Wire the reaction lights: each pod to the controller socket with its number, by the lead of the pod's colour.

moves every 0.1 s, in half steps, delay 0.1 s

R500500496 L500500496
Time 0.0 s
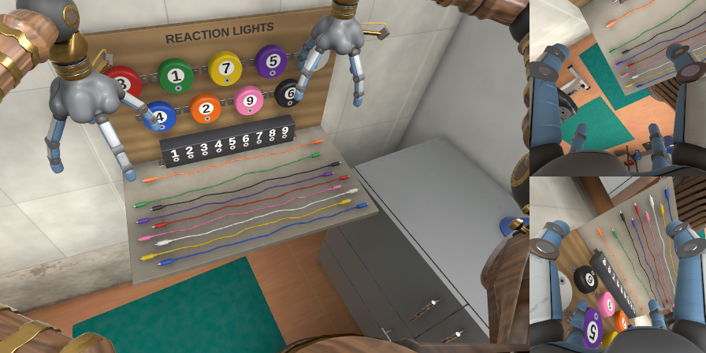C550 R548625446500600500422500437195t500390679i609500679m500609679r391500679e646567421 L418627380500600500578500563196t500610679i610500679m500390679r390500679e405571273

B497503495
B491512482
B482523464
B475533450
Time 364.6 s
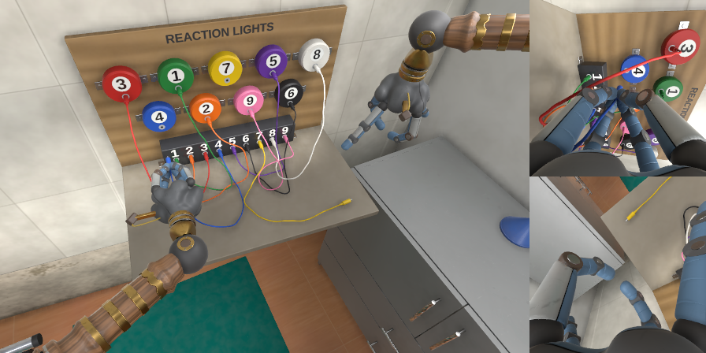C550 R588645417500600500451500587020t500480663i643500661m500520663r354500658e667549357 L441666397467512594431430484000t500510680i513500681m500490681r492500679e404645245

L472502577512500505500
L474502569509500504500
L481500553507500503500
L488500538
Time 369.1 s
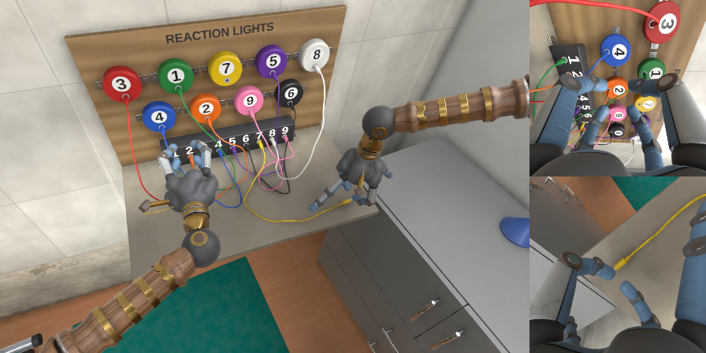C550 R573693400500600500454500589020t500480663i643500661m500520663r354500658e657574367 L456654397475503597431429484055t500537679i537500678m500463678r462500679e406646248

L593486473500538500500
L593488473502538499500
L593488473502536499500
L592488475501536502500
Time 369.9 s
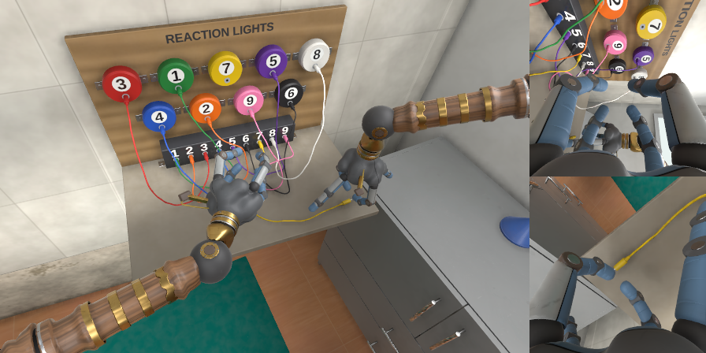C550 R573693400500600500454500589020t500480663i643500661m500520663r354500658e657574367 L497648386524511597435428524055t500537679i537500678m500463679r462500679e397631251

L576486478477530509500
L575488481481530507500
L574488479482532506500
L572488480484532505500
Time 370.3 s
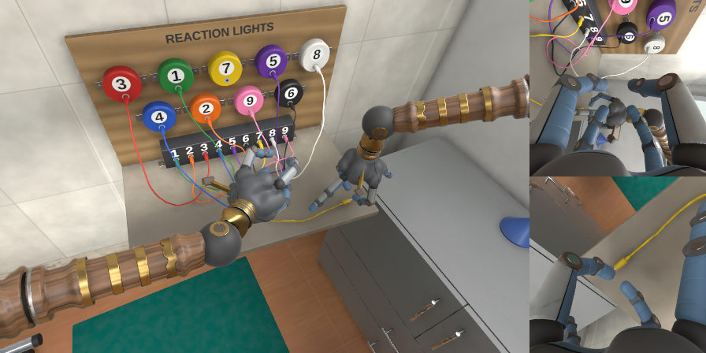C550 R573693400500600500454500589020t500480663i643500661m500520663r354500658e657574367 L515646382542527587447430548055t500537679i537500678m500463679r462500679e394608267

L560490483488526503500
L543494486491520501500
L520498490496512500500
L504500495
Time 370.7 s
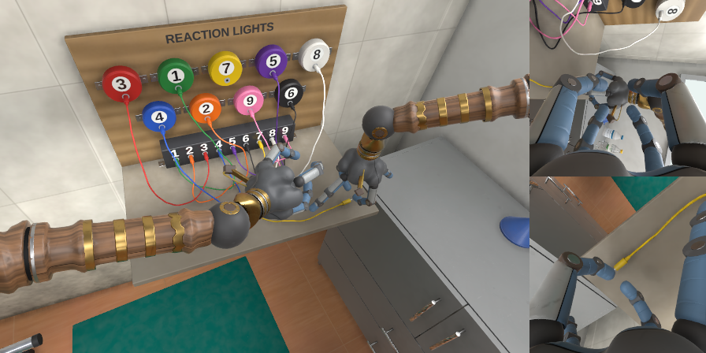C550 R573693400500600500454500589020t500480663i643500661m500520663r354500658e657574367 L527644379555534576457433561055t500537679i537500678m500463679r462500679e396592278

hold
hold
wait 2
R499508498
R498518497
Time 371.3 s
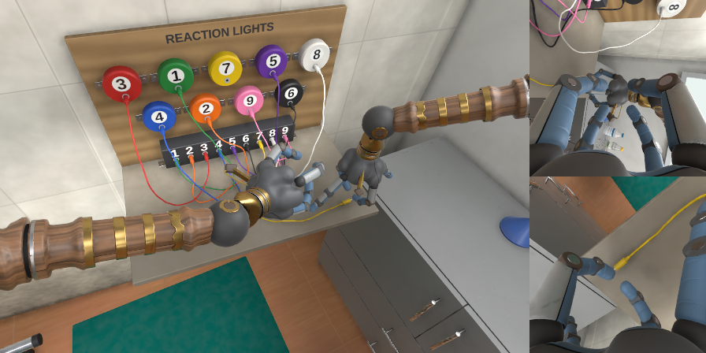C550 R573693400500600500454500589020t500480663i643500661m500520663r354500658e657574367 L528644379557535575459434562055t500537679i537500678m500463679r462500679e396590279

R498532497
R499540498503502501500
R499540498
R500532496500500500500e510520497
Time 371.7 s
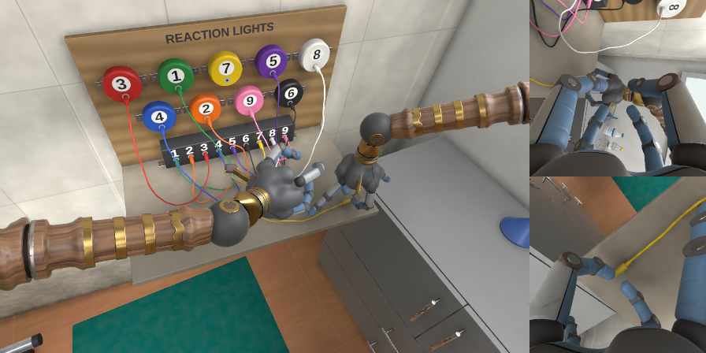C550 R573699400500600500454500589020t500480663i643500661m500520663r354500658e656579368 L528644379557535575459434562055t500537679i537500678m500463679r462500679e396590279

R501520497
R499508498
Ri505500495
Ri506500494
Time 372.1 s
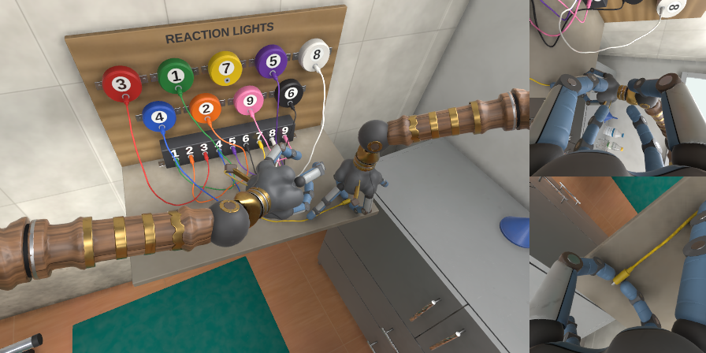C550 R573704400500600500454500589020t500480663i643500660m500520663r354500658e656581368 L528644379557535575459434562055t500537679i537500678m500463679r462500679e396590279

Ri507500493
R498502497i507500493
Ri507500493
Rt500502500i502500498m500498500
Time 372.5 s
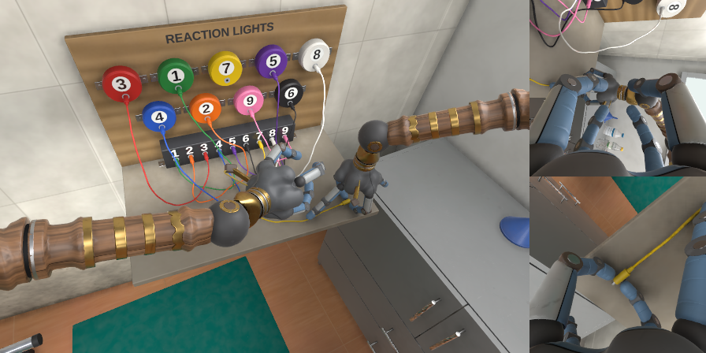C550 R573704400500600500454500589020t500480662i645500659m500520663r354500658e656581368 L528644379557535575459434562055t500537679i537500678m500463679r462500679e396590279

Rt500504500m500495500
R499502498t500504500
Rt500504500i501500499m500496500
Rt500504501m500496501
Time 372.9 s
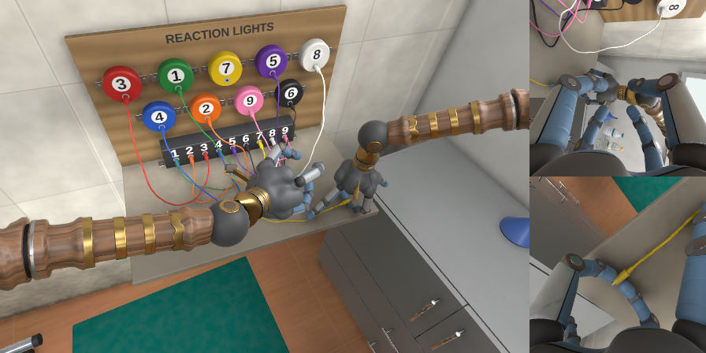C550 R573704400500600500454500589012t500484662i645500659m500516662r354500658e656581368 L528644379557534575459434562055t500537679i537500678m500463679r462500679e396590279

Rt500502501m500496501
Rt500502498i501500499m500496497
Rt500506495i498500502m500490493r504500503
Rt500509493i494500505m500487490r507500506
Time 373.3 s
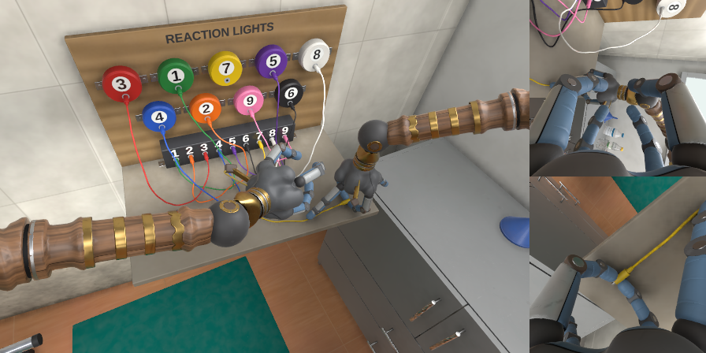C550 R573704400500600500454500589008t500486663i644500660m500514663r355500658e656581368 L528644379557535575459433562055t500537679i537500678m500463679r462500679e396590279

R501498497t500509495i490500508r508500506
R501492497t500508495r508500506
R499478498r508500506
R496462498i492500506r508500505
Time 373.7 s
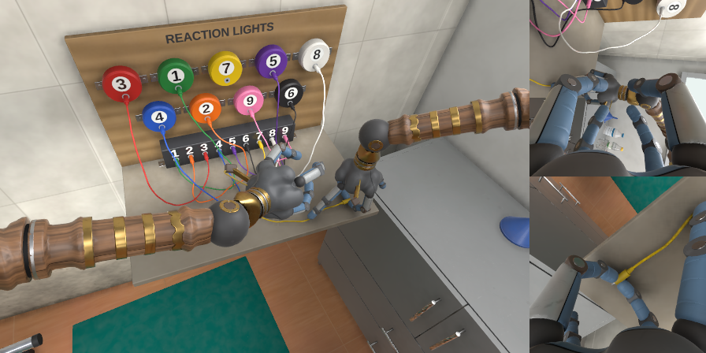C550 R573703400500600500454500589006t500487663i639500663m499513662r363500665e656581368 L528644379557535575459434562055t500537679i537500678m500463679r462500679e396590279

R495444499500498500500i493500505r508500505
R488432500498494501500i494500504r508500505e517460490
R474428506495486503500r508500505
R456430512492478507500i497500502r509500505
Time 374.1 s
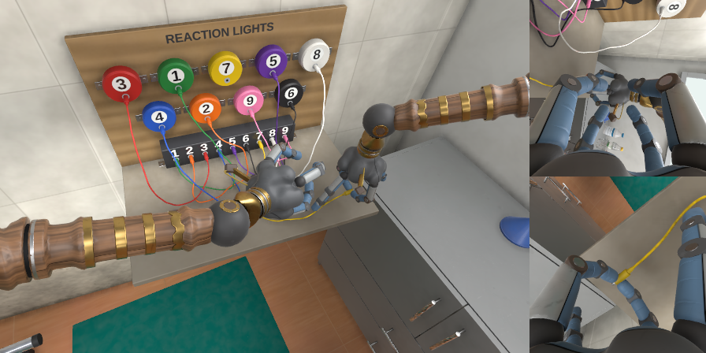C550 R573691400499600500453500588006t500487663i630500670m499513662r373500671e657574367 L528644379557534575459433562055t500537679i537500678m500463679r462500679e396590279

R445432517491472508500
R439434518490468511500e484498507
R437434519490468511500r504500501e484500507
R440436517493468511500e484506507
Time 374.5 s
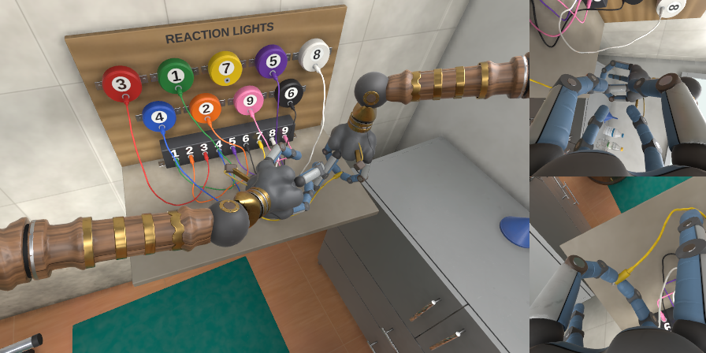C550 R560674404493599491433502574006t500487663i627500672m499513662r381500676e652570369 L528644379557534575459433562055t500537679i537500678m500463679r462500679e396590279

R452448513494474510500e485506506
R464462510495482508500
R481480504498490504500
hold
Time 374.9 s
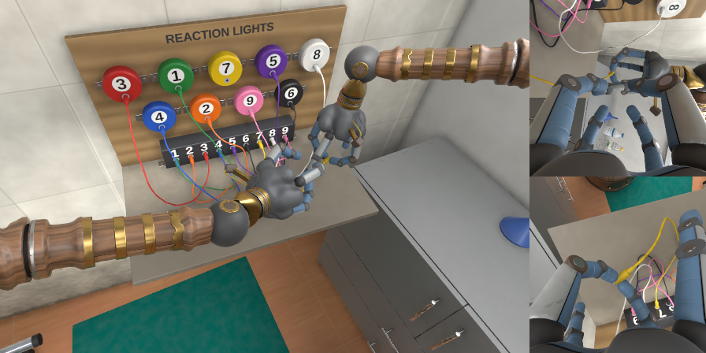C550 R550664407489598485421500561006t500487663i627500672m499513662r384500676e646569371 L528644379557535575459434562055t500537679i537500678m500463679r462500679e396590279

R498502497
hold
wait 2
L508506509
L520514525t500498500i498500500m500502500r502500500
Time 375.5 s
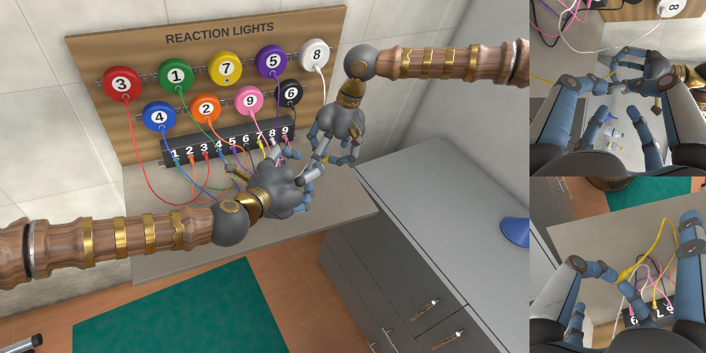C550 R550664407488598485421500561006t500487663i627500672m499513662r384500676e646570371 L528644379557535575459433562055t500537679i537500678m500463679r462500679e396590279

L537522546t500492500i493500500m500508500r508500500
L546530561t500488500i489500500m500511500r511500500
L548532562t500489500i489500500m500512500r512500500
L543532553502500499500t500498499i496500499m500504499r504500499
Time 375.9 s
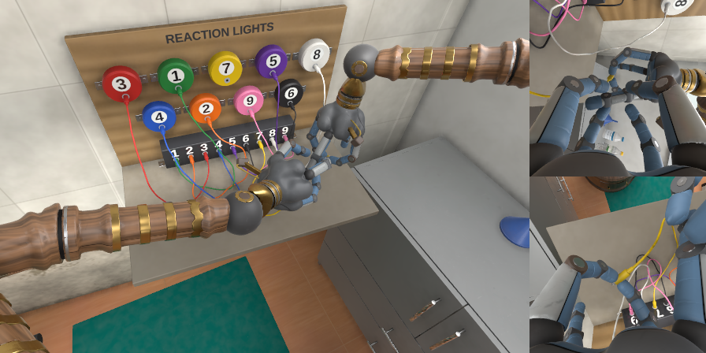C550 R550664407489598485421500561006t500487663i627500672m499513662r384500676e646570371 L535649388557535575459434562042t500530679i531500679m500469679r468500679e403595289

L532534539t500495497i492500496m500508496r509500496
L519536524t500501500i500499500m499500500r500501500
L510534513t500497500i497500499m500503499r504500499
L505528509t500496499i494500498m500506498r506500498
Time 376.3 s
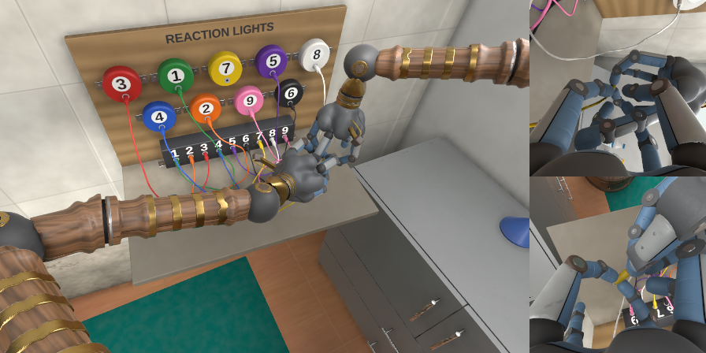C550 R550664407488598485421500561006t500487663i627500672m499513662r384500676e646569372 L543656398557534575459434562028t500524677i523500677m500477677r477500677e411602298

L503518505t500493497i490500496m500510496r510500496
L501510502
Lt500505502i506500503m500494503r494500503
L498502497t500503502i504500502m500496502r496500502
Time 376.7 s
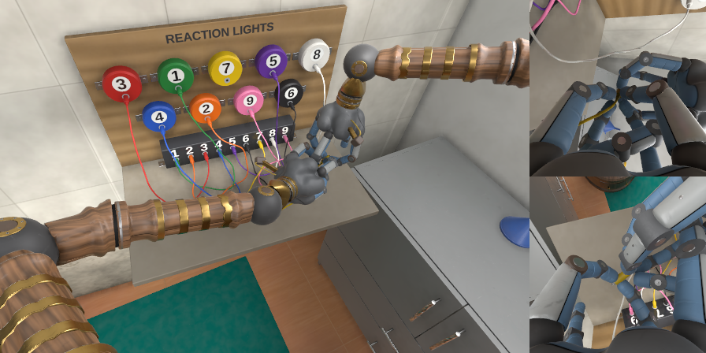C550 R550664407489598485421500561006t500487663i627500672m499513662r384500676e646569371 L544660400557534575458433562015t500518675i516500674m500484674r485500674e413607299

Lt500504503i506500504m500494504r495500504
Lt500498501i500500502m500500502r501500502
L499500498t500497501i499500502m500501502
Lt500496501i497500501m500504501r504500501
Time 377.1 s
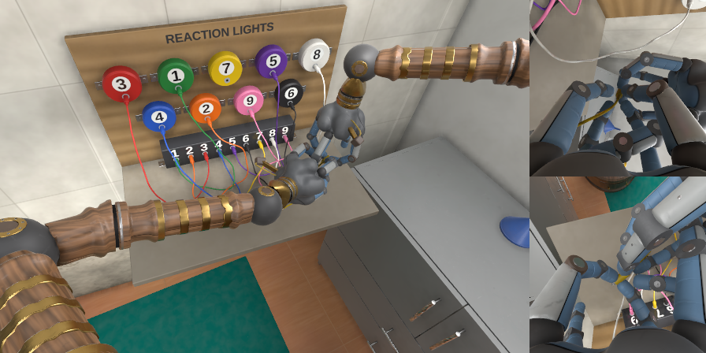C550 R550664407488598485421500561006t500487663i627500672m499513662r384500676e646570371 L544660400557534575458433562025t500522678i522500678m500478678r479500678e413607299

Lt500496500i495500500m500505500r505500500
Lt500495500i495500500m500506500r505500500
Lt500495500i494500500m500506500r506500500
Lt500495500i495500500m500506500r506500500
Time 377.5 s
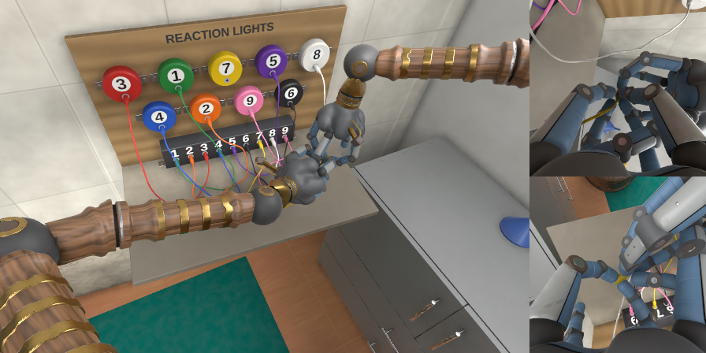C550 R550664407488598485421500561006t500487663i627500672m499513662r384500676e646570371 L544660400557534575458433562015t500517679i517500679m500483679r484500679e413607299

Lt500495500i494500500m500506500r506500500
Lt500495499i494500499m500506499r507500499
Lt500496500i493500499m500507499r502500499
Lt500496498i494500497m500507496r508500496
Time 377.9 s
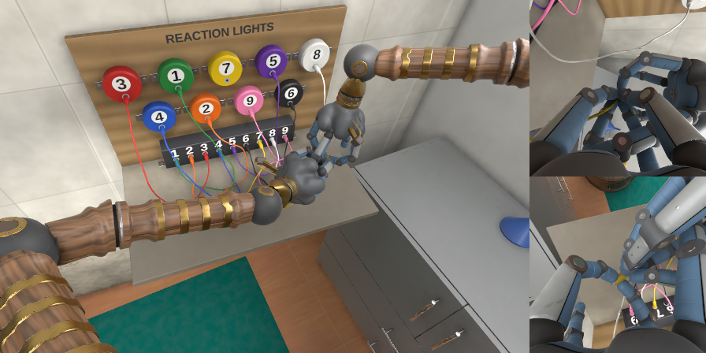C550 R550664407488598485421500561006t500487663i627500672m499513662r384500676e646570371 L544660400557534575458433562004t500512680i513500680m500488680r489500681e413607299

Lt500492495i488500493m500512493r513500493
Lt500490495i486500492m500514492r515500492
Lt500492496i488500494m500512494r513500494
L499502498
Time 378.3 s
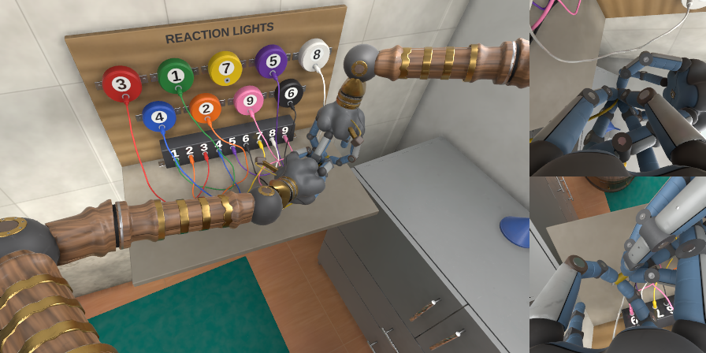C550 R550664407488598485421500561006t500487663i627500672m499513662r384500676e646570371 L544660400557534575458433562002t500511679i511500680m500489680r490500680e413607299

Lm500512493r513500493
L500502500t500492496i487500493m500513493
Lt500491495i486500492m500514492r514500492
Lt500490494i485500491m500516491r516500491
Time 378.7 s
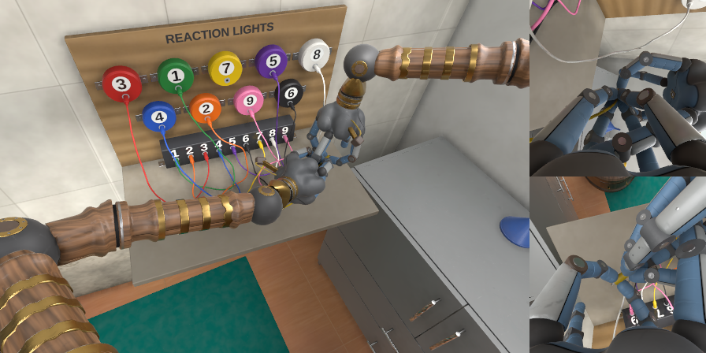C550 R550664407488598485421500561006t500487663i627500672m499513662r384500676e646570371 L544660400557534575458433562002t500511680i512500680m500489680r490500680e414607299

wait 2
Rt500504497m501494496
Rt500499500m500499500
Rm500501500
Rt500499499m500501499
Rt500498499m500502499
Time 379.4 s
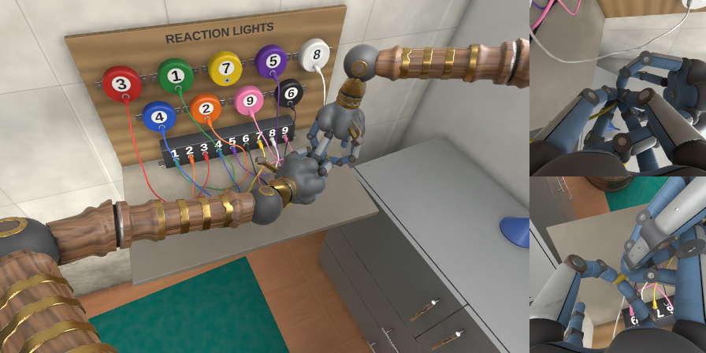C550 R550664407488598485421500561009t500486663i627500672m498514663r384500676e646570371 L545660400557534575458433562002t500510679i512500680m500490680r491500680e414607299

Rt500497500i501500499m500503499r498500499
Rt500495500i508500494m501505500r487500493
Ri510500493m501503500r483500491
Rt500498500i513500491r479500487
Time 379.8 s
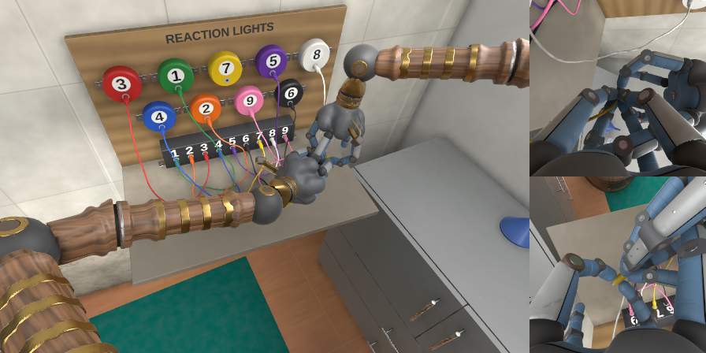C550 R550664407488598485421500561015t500483663i628500671m499518662r381500675e646570371 L545660400557534575458433562002t500510679i512500680m500490680r491500680e414607299

Ri512500491
R501498502i509500492r489500492
R506494506i510500491r493500495
R515482517r494500496
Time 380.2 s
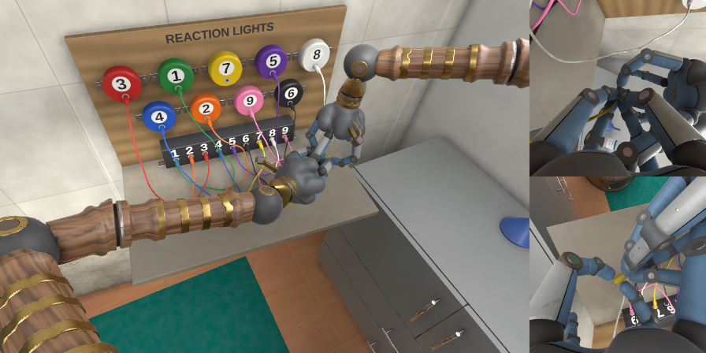C550 R550664408489598486421500561019t500481662i639500664m499519662r360500662e646569371 L545660400557534575458433562002t500510679i512500680m500490680r491500680e414606299

R523466531i508500493
R530448538i505500495r499500499e528486488
R536432541500502500500i499500500r499500499e527474486
R545434533501506497500i498500502e531468482
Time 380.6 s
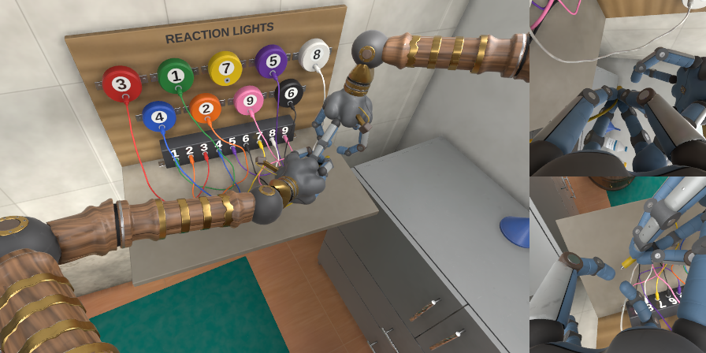C550 R555656414488598485421500561019t500481662i648500655m499519662r356500659e648567370 L545660400557534575458433562002t500510679i512500680m500490680r491500680e414606299

R553452519503514493500
R564472506508522490500i499500501 L493496497498498501500
R573490494509528488500 L487494498497494502500
R578498486509532488500e561468461 L476488498495486503500
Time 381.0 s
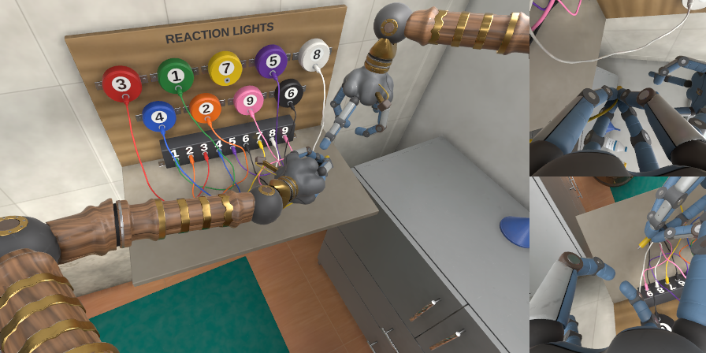C550 R567645420491599489427501569019t500481662i647500657m499519662r356500659e654558366 L544660400557534575458434562002t500510679i512500680m500490680r491500680e414606299

R576500487511532487500 L461478500493476504500
R565498487510528489500 L447472501491468505500
R548500490508522493500 L443472502491466505500e523444535
R528500493504512495500 L442472504494464506500
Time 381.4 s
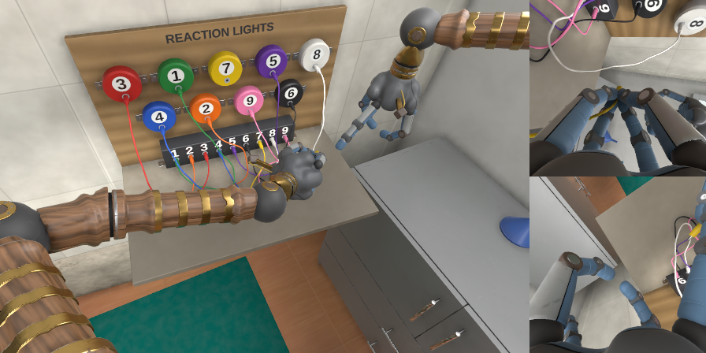C550 R583645418498600497443501582019t500481662i646500657m499519662r356500659e664550358 L538657401546539580452435559002t500510679i512500680m500490680r491500680e413598300

R511500496501504497500 L442472504499464505500
L441472503500464504500
R498500497500500500500 L441470503504462502500
L444470503505462501500
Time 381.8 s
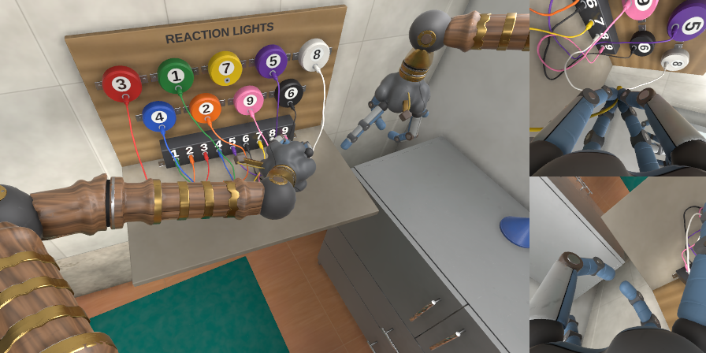C550 R588645417500600500451500587019t500481662i646500657m499519662r356500659e667549356 L523649403519543588439435545002t500511679i512500680m500490680r491500680e413592302

R498500497 L444472503508464502500
L444472503513464502500
L442472504515464502500e540514537
L442472504517466501500
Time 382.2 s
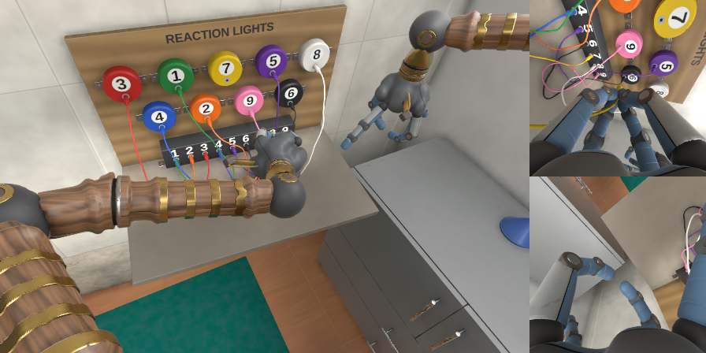C550 R588645417500600500451500587019t500481662i646500657m499519662r356500659e667549356 L510643404495538593430432523002t500511679i512500680m500490680r491500680e415594303

L443474506519468500500
L446478516522472501500
L450484534523478503500
L456492554521486504500e535510531
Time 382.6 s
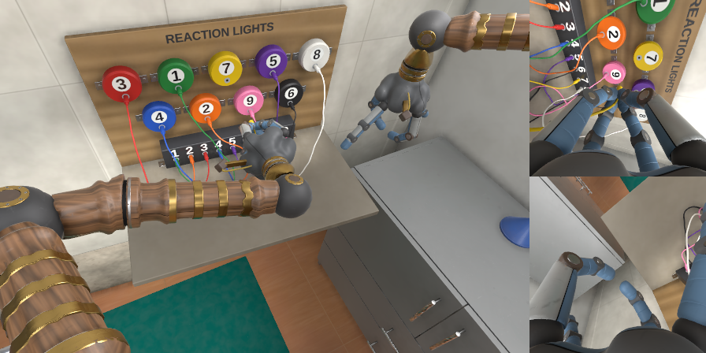C550 R588645417500600500450500587019t500481662i646500657m499519662r356500659e667549356 L499637406475527593428431501002t500511679i512500680m500490680r491500680e417597305

L461498572522494506500e538506533
L465502582520498507500e538506533
L467504582517500506500e540512532
L470502574515500505500e539512530
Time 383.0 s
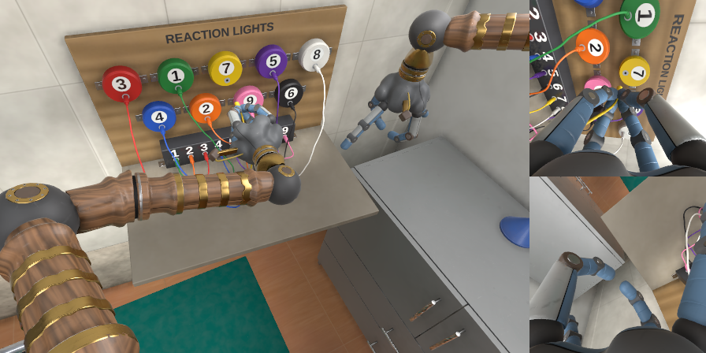C550 R588645417500600500450500587019t500481662i646500657m499519662r356500659e667549356 L489635422466509594431430482002t500511679i512500680m500490680r491500680e421599308

L474502562512502505500e535506528
L481502546507502503500e531500525
L487500529
L492500514
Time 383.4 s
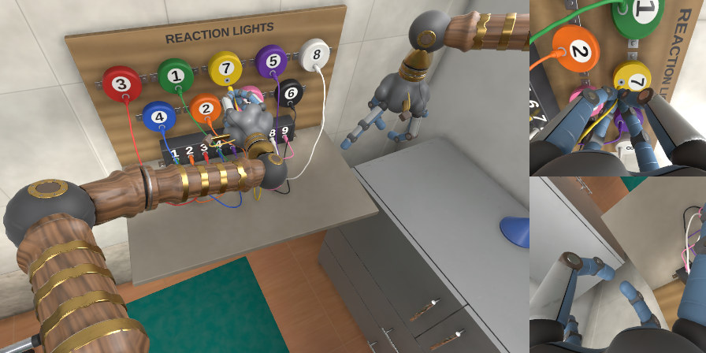C550 R588645417500600500450500587019t500481662i646500657m499519662r356500659e667549356 L483635437466500594434429476002t500511679i512500680m500490680r491500680e425600311

hold
hold
hold
hold
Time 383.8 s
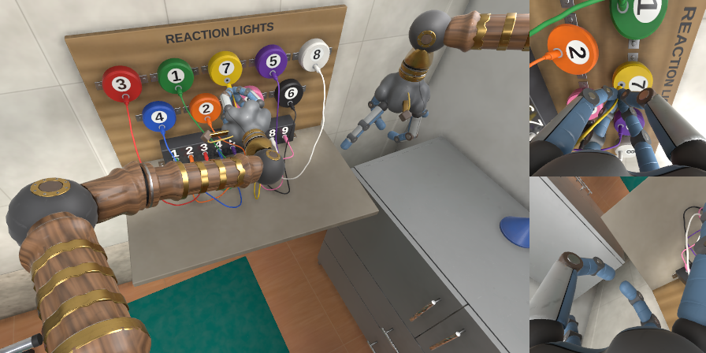C550 R588645417500600500450500587019t500481662i646500657m499519662r356500659e667549356 L482635439466500594434429477002t500511679i512500680m500490680r491500680e425600312

hold
hold
L499498498
L498498501
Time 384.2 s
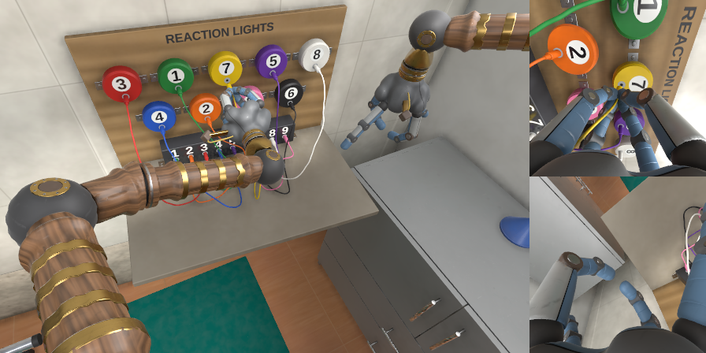C550 R588645417500600500450500587019t500481662i646500657m499519662r356500659e667549356 L482635439466500594434429477002t500511679i512500680m500490680r491500680e425600311

L498498504502500499500
L496498505
L494498506
L492498507
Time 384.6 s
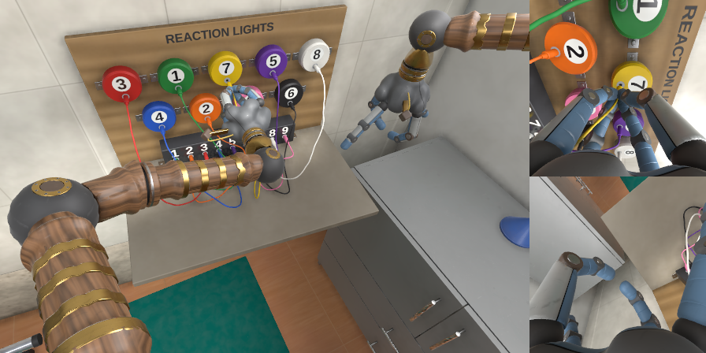C550 R588645417500600500450500587019t500481662i646500657m499519662r356500659e667549356 L482634440467500594433429476002t500511679i512500680m500490680r491500680e425600312

L493496504
L495492503
L494492506
L492494510
